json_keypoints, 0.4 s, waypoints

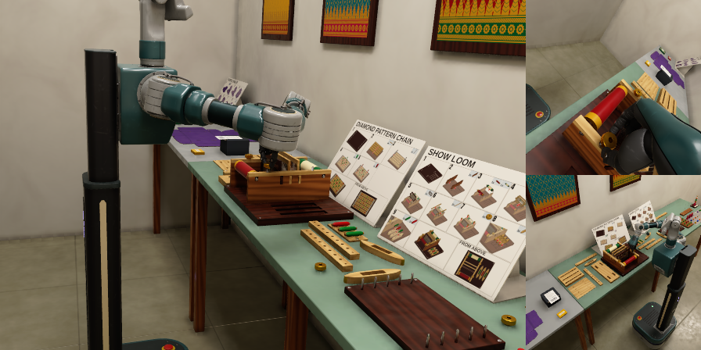R 417 -33 954, 0 0 -100, -25 97 0, 11, tips 15 29 124, 15 66 125, 7 45 62, -10 42 56, -22 41 51. Base. Camera -182 -1612 1348, 33 91 -25, 94 -33 5
{"arm": {"points": [417.1, -32.4, 1074.4, 421.2, -48.1, 954.4, 413.2, -17.7, 954.3], "thumb": [15.3, 29.3, 124.1], "index": [15.3, 66.0, 125.1], "middle": [6.7, 45.3, 62.5], "ring": [-10.1, 42.1, 56.1], "little": [-21.9, 41.4, 51.1]}, "base": [0.0, 0.0, 0.000]}

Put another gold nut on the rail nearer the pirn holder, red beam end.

{"arm": {"points": [417.8, -33.6, 1064.6, 420.0, -42.9, 944.5, 415.1, -23.5, 944.6], "thumb": [16.2, 37.8, 122.1], "index": [16.3, 58.2, 123.3], "middle": [6.7, 44.5, 63.0], "ring": [-9.6, 41.0, 57.0], "little": [-21.2, 40.6, 51.8]}, "base": [-0.2, -0.5, 0.000]}
